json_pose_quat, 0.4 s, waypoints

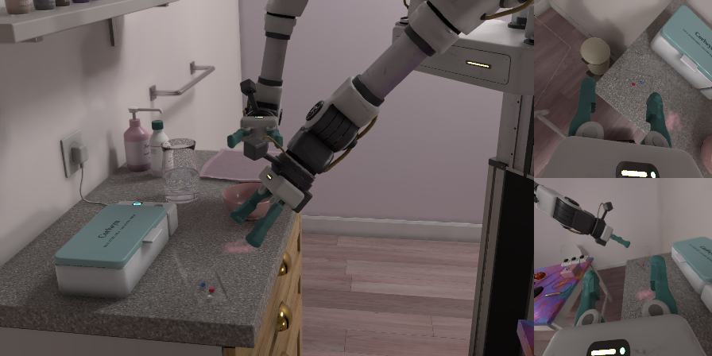R 515 -98 177, 51 86 0, 86 -51 0, 72. L 639 141 129, 69 -10 -72, -14 -99 0, 72. Camera 956 889 510, -40 -85 -35, -90 43 -3
{"right": {"position": [0.515, -0.098, 0.177], "rotation": [0.349, -0.615, -0.349, -0.615], "gripper": 0.072}, "left": {"position": [0.639, 0.141, 0.129], "rotation": [0.026, 0.925, -0.063, 0.375], "gripper": 0.072}}

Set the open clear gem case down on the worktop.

{"right": {"position": [0.515, -0.098, 0.178], "rotation": [0.346, -0.613, -0.351, -0.618]}, "left": {"position": [0.638, 0.139, 0.129], "rotation": [0.027, 0.924, -0.062, 0.376]}}
